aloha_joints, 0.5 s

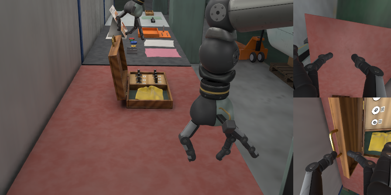R joints 119 60 -123 77 -60 9 -68, 674 -505 331, 44 1 -90, -90 7 -44, 25, tips 0 -22 145, 23 101 130, 0 20 146, -23 103 129. L joints 120 70 -128 111 -78 5 -47, 448 422 227, 0 1 -100, 100 7 0, 47, tips 0 33 145, 23 -102 129, 0 -31 147, -23 -102 129. Torso joints 846. Base. Camera 609 989 611, -4 -92 -40, -100 3 2
[2.102, 1.229, -2.239, 1.944, -1.356, 0.091, -0.829, 0.37, 0.000, 0.033, 0.145, 0.023, -0.102, 0.129, 0.000, -0.031, 0.147, -0.023, -0.102, 0.129, 2.077, 1.052, -2.151, 1.337, -1.045, 0.155, -1.186, 0.20, 0.000, -0.022, 0.145, 0.023, 0.101, 0.130, 0.000, 0.020, 0.146, -0.023, 0.103, 0.129, 0.846, 0.000, 0.000, 0.000]

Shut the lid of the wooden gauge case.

[2.102, 1.230, -2.238, 1.944, -1.357, 0.091, -0.829, 0.37, 0.000, 0.033, 0.145, 0.023, -0.102, 0.129, 0.000, -0.032, 0.147, -0.023, -0.103, 0.129, 2.079, 1.050, -2.145, 1.328, -0.991, 0.123, -1.249, 0.20, 0.000, -0.022, 0.145, 0.023, 0.102, 0.130, 0.000, 0.020, 0.146, -0.023, 0.103, 0.129, 0.846, 0.000, 0.000, 0.000]
